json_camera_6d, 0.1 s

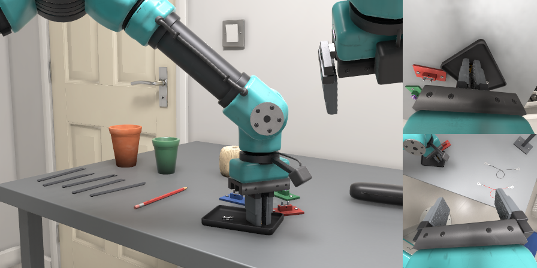R 191 -48 496, 22 61 76, 97 -10 -20, 94. L 101 146 831, 1 99 16, -92 7 -38, 8. Camera 294, 0 -99 -16
{"right": {"position": [0.191, -0.048, 0.496], "rotation": [0.046, -0.789, 0.613, 0.974, -0.101, -0.203], "gripper": 0.094}, "left": {"position": [0.101, 0.146, 0.831], "rotation": [0.385, 0.144, -0.912, -0.923, 0.065, -0.379], "gripper": 0.008}}

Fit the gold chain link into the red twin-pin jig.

{"right": {"position": [0.191, -0.048, 0.496], "rotation": [0.046, -0.789, 0.613, 0.974, -0.101, -0.203], "gripper": 0.094}, "left": {"position": [0.101, 0.145, 0.831], "rotation": [0.385, 0.143, -0.912, -0.923, 0.066, -0.379], "gripper": 0.000}}
